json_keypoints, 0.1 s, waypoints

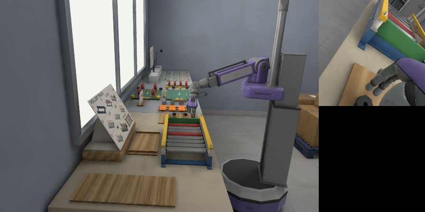R 479 333 40, 0 0 -100, -3 100 0, 40, tips 15 20 122, 24 75 123, 6 75 123, -9 31 78, -18 32 70. Base. Camera 209 2024 633, 29 -91 -29, -95 -31 1
{"arm": {"points": [478.9, 332.9, 159.8, 480.0, 302.9, 39.8, 478.4, 362.4, 39.7], "thumb": [15.3, 20.4, 122.2], "index": [23.7, 74.5, 123.0], "middle": [6.2, 75.3, 122.8], "ring": [-8.6, 31.5, 78.4], "little": [-18.5, 32.0, 70.4]}, "base": [0.0, 0.0, 0.000]}

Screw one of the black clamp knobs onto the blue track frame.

{"arm": {"points": [479.8, 332.5, 147.9, 480.0, 309.2, 27.9, 479.3, 355.7, 27.9], "thumb": [15.3, 25.4, 122.2], "index": [23.6, 69.5, 123.0], "middle": [6.2, 65.3, 122.8], "ring": [-8.6, 31.0, 78.0], "little": [-17.9, 32.0, 70.3]}, "base": [0.4, 0.5, 0.000]}
